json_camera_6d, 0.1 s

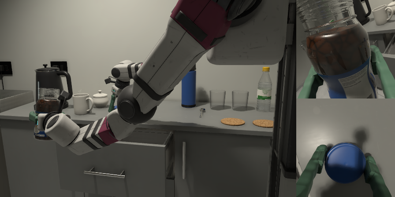R -146 48 1287, -22 87 44, 69 -18 70, 64. L -326 60 873, -49 -9 87, 87 5 50, 78. Camera 1157, -2 -98 -21
{"right": {"position": [-0.146, 0.048, 1.287], "rotation": [-0.687, -0.460, 0.562, 0.692, -0.177, 0.700], "gripper": 0.064}, "left": {"position": [-0.326, 0.060, 0.873], "rotation": [0.088, -0.995, -0.055, 0.866, 0.049, 0.497], "gripper": 0.078}}

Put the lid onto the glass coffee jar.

{"right": {"position": [-0.143, 0.037, 1.282], "rotation": [-0.687, -0.459, 0.564, 0.692, -0.174, 0.701], "gripper": 0.055}, "left": {"position": [-0.325, 0.059, 0.873], "rotation": [0.086, -0.995, -0.055, 0.866, 0.048, 0.498], "gripper": 0.069}}
